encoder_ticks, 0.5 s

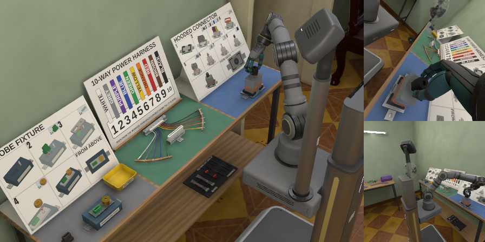R joints 29 31 -23 74 40 101 -130, 400 -227 119, 0 0 -100, 22 97 0, 38, tips 13 14 105, 18 64 106, 3 65 106. Torso joints 416. Base. Camera -548 1381 1372, 50 -58 -64, -77 -63 -2
2382,2401,1782,2895,2506,3195,567,38,13,14,105,18,64,106,3,65,106,416,0,0,2048

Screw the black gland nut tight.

2383,2406,1785,2889,2502,3201,563,15,13,20,105,18,58,106,3,59,106,416,0,0,2048
